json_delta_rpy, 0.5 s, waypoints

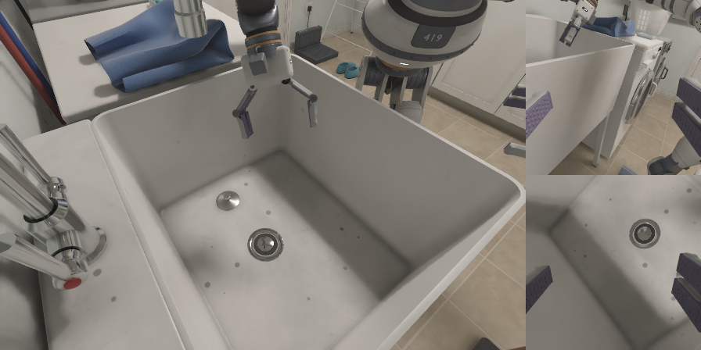R 485 -357 825, 42 28 -86, 6 -96 -28, 120. L 438 46 869, -30 -95 -7, -94 28 21, 120. Camera 888 -319 1156, -65 -12 -75, -17 99 0

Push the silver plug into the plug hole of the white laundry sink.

{"right": {"position": {"x": -0.6, "y": -35.3, "z": -95.5}, "rotation": {"roll": -6.9, "pitch": 12.0, "yaw": -27.0}}}
